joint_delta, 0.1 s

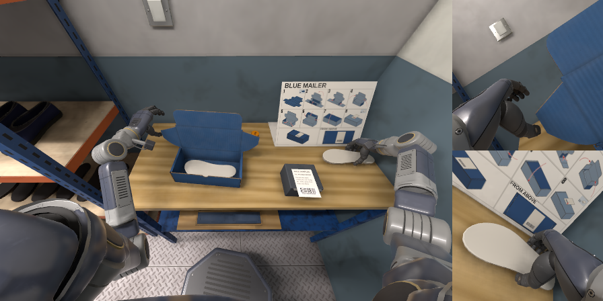R joints 44 62 -31 34 49 -62 -39, 644 -495 17, 0 0 -100, 99 11 0, 60, tips 15 9 124, 21 85 125, 4 83 125, -12 81 121, -28 82 109. L joints 63 20 -31 106 49 -51 -25, 552 370 167, 67 -8 -74, -74 -6 -67, 71, tips 14 -4 125, 21 -89 125, 4 -90 125, -13 -90 122, -27 -91 108. Torso joints 532. Base. Camera 110 12 589, 63 11 -77, 17 -99 0

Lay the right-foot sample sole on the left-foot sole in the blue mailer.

R518509479544507466532485t501520498i500489499m500493499r500497500l500500500 L500500500501500500500499t500500500i500500500r500500500l500500500
